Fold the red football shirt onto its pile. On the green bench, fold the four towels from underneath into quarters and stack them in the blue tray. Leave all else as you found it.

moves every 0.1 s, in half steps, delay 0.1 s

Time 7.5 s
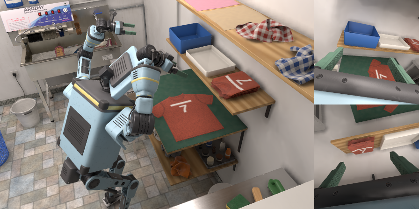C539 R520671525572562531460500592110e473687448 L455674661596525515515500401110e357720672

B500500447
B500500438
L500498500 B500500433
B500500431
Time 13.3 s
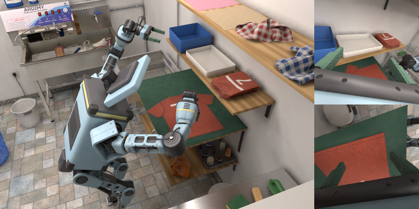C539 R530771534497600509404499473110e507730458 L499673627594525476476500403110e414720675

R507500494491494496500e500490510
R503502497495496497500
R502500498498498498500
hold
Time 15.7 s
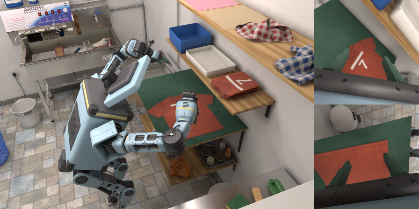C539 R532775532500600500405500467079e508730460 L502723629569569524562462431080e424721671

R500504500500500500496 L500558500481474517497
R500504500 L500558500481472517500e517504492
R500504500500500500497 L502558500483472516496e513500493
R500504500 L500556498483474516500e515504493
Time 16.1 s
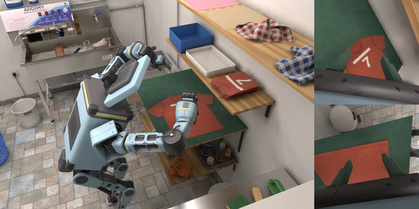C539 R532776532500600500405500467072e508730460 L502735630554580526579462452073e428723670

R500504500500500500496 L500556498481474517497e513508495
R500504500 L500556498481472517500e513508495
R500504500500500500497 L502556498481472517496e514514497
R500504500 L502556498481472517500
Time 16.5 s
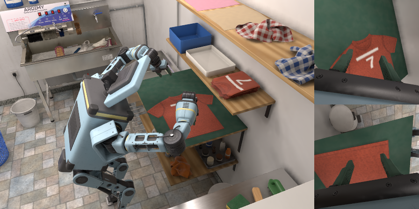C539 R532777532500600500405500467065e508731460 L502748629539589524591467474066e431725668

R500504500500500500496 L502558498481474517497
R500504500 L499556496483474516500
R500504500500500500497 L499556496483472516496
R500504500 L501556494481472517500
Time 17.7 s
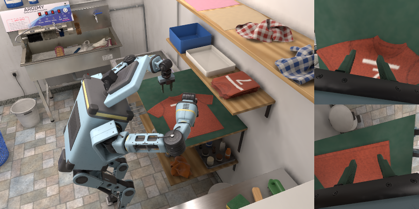C539 R532779532500600500405500468051e508732460 L502779627500600500594500533052e439740667

hold
hold
hold
R500508500 L500508500
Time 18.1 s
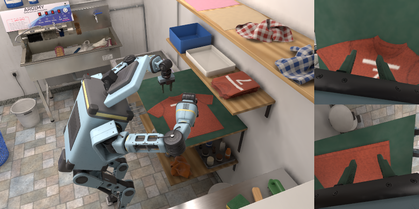C539 R532779532500600500405500468051e508732460 L502779627500600500594500533049e439740667

R500518500 L498516498
R498528498 L498528498
R498534498500498500500 L497536497
R500538498 L495540497498500500500e493510506
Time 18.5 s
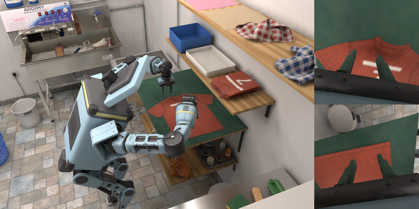C539 R531784532500600500405500468051e508734459 L502784626500600501595500533049e438741667

R500540498 L495540497e493512506
R500540498 L498538498
R498540498e502514500 L498540498
R500538498e502508498 L498538498
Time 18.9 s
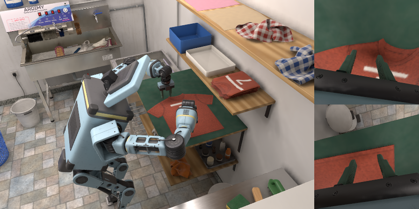C539 R531793532500600500405500467051e509738458 L501792626500600500595500533049e437745668

R500536498 L498538498e497516503
R500530498e502518502 L500530498
R500520500e503516503 L502518500
R500516498e500510502 L498516500
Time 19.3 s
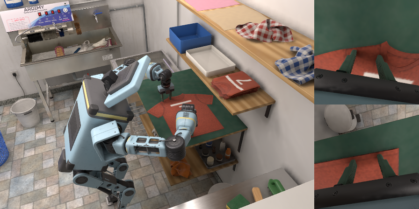C539 R531800532500600500406500467051e509740458 L501800626500600500595500533049e437748668

R500502500500500500497 L500502500
hold
hold
hold
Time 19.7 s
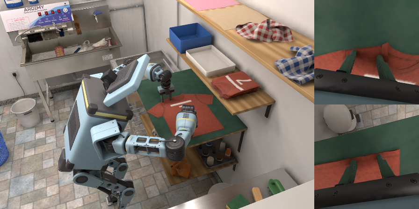C539 R531800532500600500405500467048e509741458 L501800626500600500594500533049e437748668

hold
R500502500500500502495 L500502500500502500494
hold
L500502500500500500500
hold
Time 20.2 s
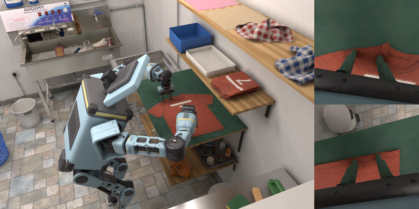C539 R531800532499600500405500467044e509741458 L501800626500600500595500532049e437748668

hold
hold
hold
hold
R500502500498500500493 L500502500500500500494
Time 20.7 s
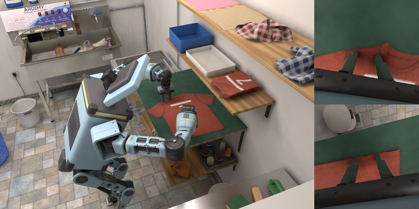C539 R531800532499600500405500467044e509741458 L501800626500600500595500532043e437748668

hold
hold
hold
R498502500500500500494 L500502500500500500493
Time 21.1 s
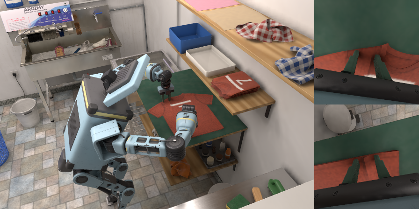C539 R531800532500600500405499467037e509741458 L501800626500600500595500532038e437748668

hold
hold
hold
R500502500500498500494 L500502502500500500494
hold
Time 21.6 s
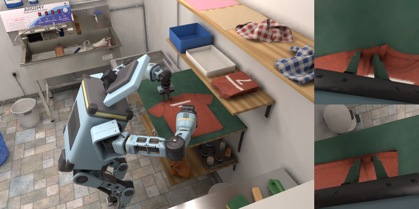C539 R531800532500600500405500468031e509741458 L501800626500600500595500532031e437748668

hold
hold
R500502500500500502493 L500502500500500502494
hold
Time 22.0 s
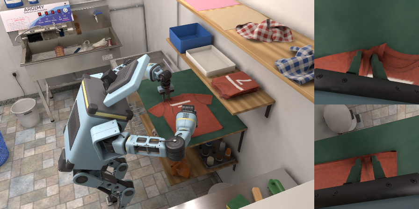C539 R531800532500600500406500467019e509741458 L501800626500600499595500532020e437748668

hold
hold
R500502498500500500494 L500502500500500500493
hold
hold
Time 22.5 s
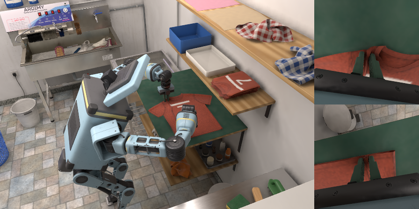C539 R531800532500600500406500467013e509741458 L501800626500600500595500532013e437748668

hold
R500502500500502500494 L500502502500500500493
R500502500498502500494 L500502502500500500493
R500502500498500500495
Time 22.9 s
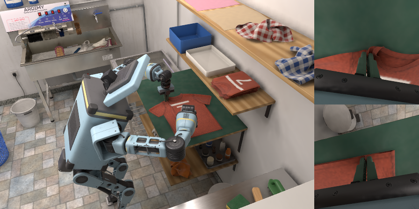C539 R531800532500600500405500467004e509741458 L501800626500600499595500532004e437748668

hold
hold
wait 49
R500502500500500500514
hold
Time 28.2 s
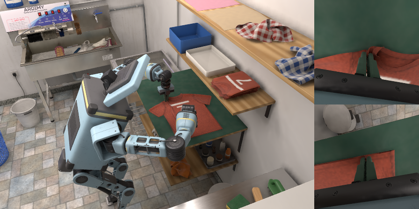C539 R531800532500600500406499467003e509741459 L501800626500600499595500532004e437748668

hold
hold
R502502500500500500512
hold
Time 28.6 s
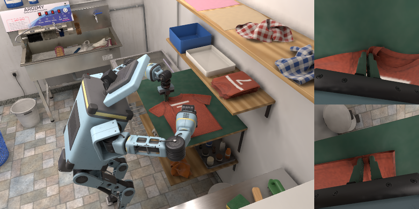C539 R531800532500600500406500467023e509741458 L501800626500600499595500532004e437748668

hold
hold
R500502500500500500512
hold
hold
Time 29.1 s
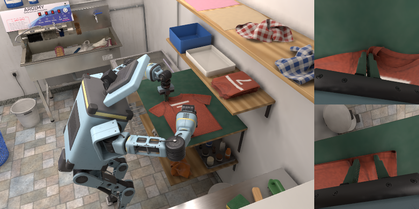C539 R531800532500600500406500467040e509741458 L501800626500600499595500532004e437748668

hold
R500502500500500500510
hold
hold
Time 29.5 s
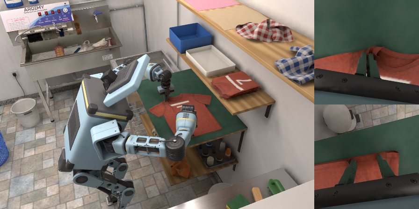C539 R531800532500600500406500467049e509741458 L501800626500600499595500532004e437748668

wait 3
R502492500
R502480500
R502478500500508500500
R500482500500518502500
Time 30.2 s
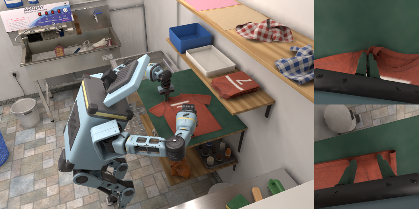C539 R531798532500600500405500468049e509740458 L501800626500600499595500532004e437748668

R500488500500528502500
R500492500500532500497
R500496500500534500500
R500498500500534502500
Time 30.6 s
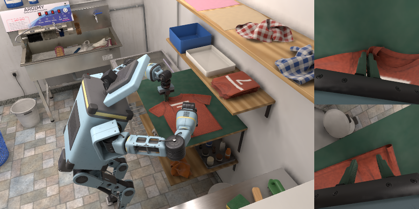C539 R531795531499600500401499488046e509739458 L501800626500600499595500532004e437748668

R502502500500534502500e500496500
R502502500500534500497
R500500500500534500500
R500498500500534500500
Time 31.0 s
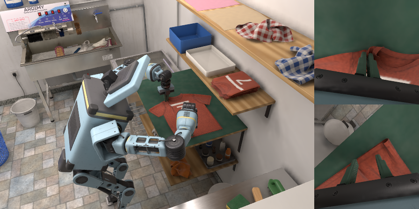C539 R531795531498600501401498514043e509739458 L501800626500600499595500532004e437748668

R500502500500534502500
R500502500500534502500
R500502500500534500500e497492495
R502500500502534500496
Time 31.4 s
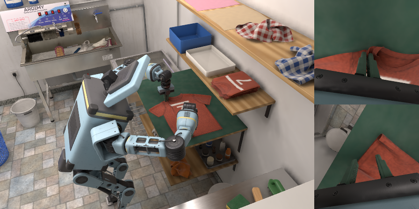C539 R531796531497600501408497539043e509739457 L501800626500600499595500532004e437748668

R502500500502534500500
R500506498500534502500
R500498500500534502500
R500498500500534502500
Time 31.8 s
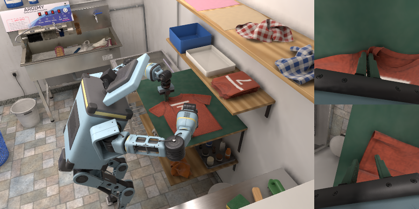C539 R531796531497600503421496561039e508738457 L501800626500600500595500532004e436747668

R502500500500534500500
R502500500500534500496
R500500500500534500500
R500500500500534500500e500494498
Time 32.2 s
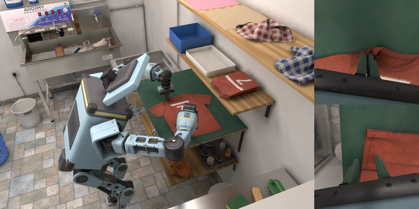C539 R531796531498600504440496580035e508739456 L501800626500600500595500532004e436747668

R502500500500534500500
R502500500500534502500
R500498502502526502500
R500502500502518500500
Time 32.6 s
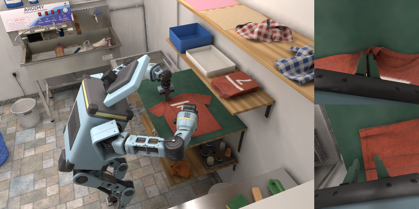C539 R532796531498600504462495592035e508738456 L501800626500600500595500532004e437748668

R500502500500510500500
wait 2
R500500500
hold
R500502500
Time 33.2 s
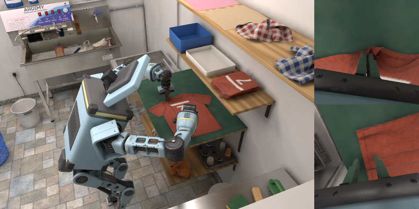C539 R531796531498600505467495594035e508738455 L501800626500600500595500532004e437748668

R500506500
R500512500
R500516502
R500516502
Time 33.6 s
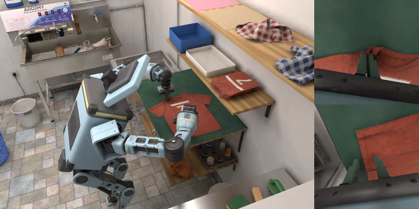C539 R531798531498600505467495594035e508739455 L501800626500600500595500532004e437748668

R500514502
R500512500
R500510500500500498500
hold
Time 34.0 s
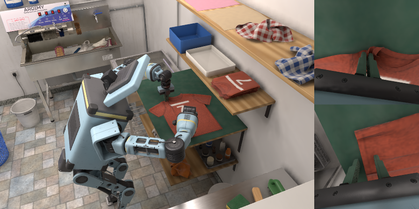C539 R531800531498600505467495594036e508740456 L501800626500600500595500532004e437748668

hold
hold
R500502502500500500494
R499502504500500500490
R499502504
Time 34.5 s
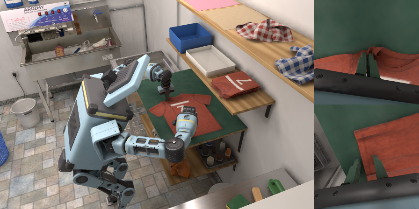C539 R531800531499600505467495594026e508740456 L501800626500600500595500532004e437748668

R498504502500500500496
R499504504
R499504504500500500496
R497504507e502494508
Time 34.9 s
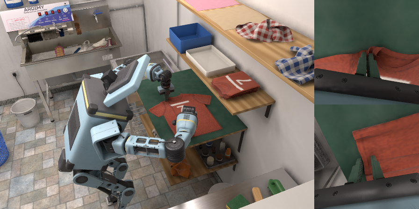C539 R531800532499600505467495594018e508741456 L501800626500600500595500532004e437748668

R497504505498500500496
R497504507
R499504504500500502493
R498504509500500502493
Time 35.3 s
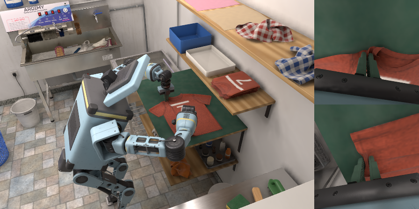C539 R531800533499600505467495594007e509739457 L501800626500600500595500532004e437748668

R498504509
hold
hold
hold
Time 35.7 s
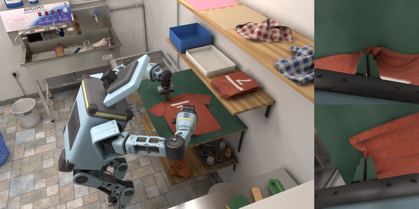C539 R530800534498600505467495594004e509740458 L501800626500600500595500532004e437748668

R497494503 L498492498
R494480501 L495478497
R493464497 L491460498
R490452494 L489450496
R488446492 L487448495
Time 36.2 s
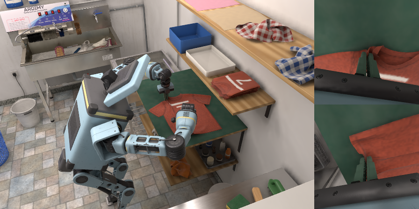C539 R529796534498600505467495594004e509738458 L500796625500600499595500532004e436746668

R486448493 L485448495
R484450493e492470490 L481450496
R482450492 L480450492
R481450490 L479452490
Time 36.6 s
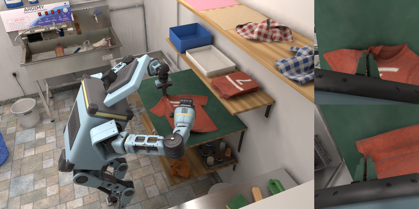C539 R526785533498600505467495594004e507733456 L497785624500600499595500532004e435742669

R482450492 L477450491e492470502
R480452492 L478452493
R480452492 L478452493
R480452492 L477454491
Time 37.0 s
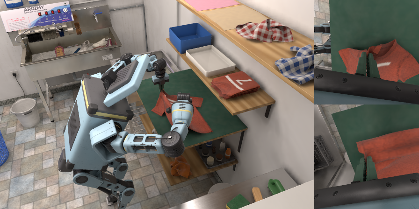C539 R522774531498600505467495594004e505727454 L492774622500600499595500532004e433736670

R480452492 L477452491e491464498
R479450490 L480452492e487452497
R479450490 L480452492e485454497
R480452492 L477452491e485454495
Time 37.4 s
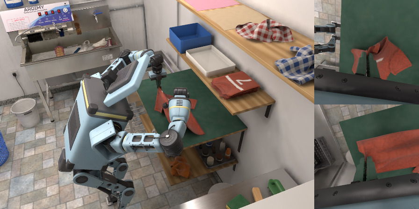C539 R518764529498600505467495594004e504723452 L487763620500600499595500532004e431729669

R482452492 L477452491e487460495
R481452490 L478452493
R480450492 L480452492
R480450492 L480452492502500502500
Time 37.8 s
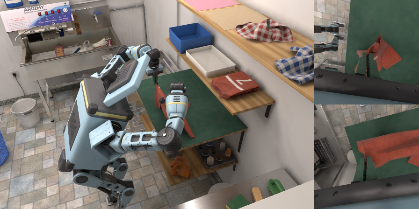C539 R514753527498600505467495594004e502718451 L483753618500600499595500532004e428721669

R482450492 L480450492
R482450492 L480450492
R482452492 L482452492
R482452492e485472499 L482452492
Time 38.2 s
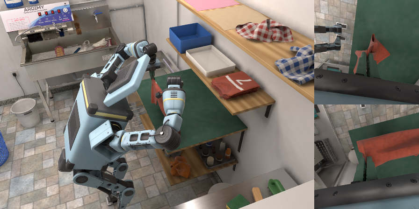C539 R510742525498600505467495594004e500714452 L478742617500600500595500532004e427716667

R482450492 L482450492
R482450492 L482450492
R482450492 L484450491e491470488
R484450491 L484450493e487464487
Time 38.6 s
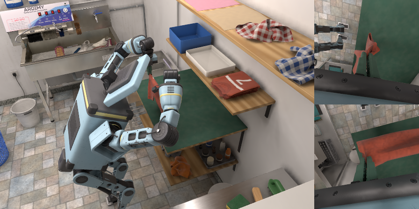C539 R506731524498600505467495594004e497708452 L474731615500600500595500532004e427711665

R482450492 L482450492e482462486
R482450492 L482450492e478458484
R484454491 L482452494e474456483
R486460493 L486460493e476462485
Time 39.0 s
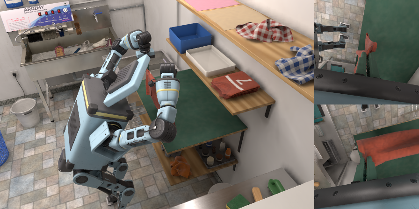C539 R502720522498600505467495594004e494703453 L470720613500600500595500532004e423702662

R491472496e484480500 L491474496e483474487
R495486497 L496486499
R498496498
R500500500
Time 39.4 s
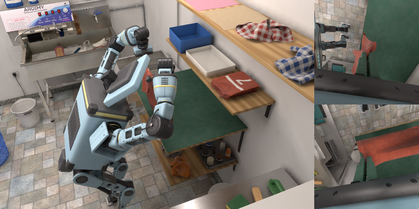C539 R500714521498600505467495594004e492699453 L468714612500600500595500532004e420696659

hold
L500500500
hold
hold
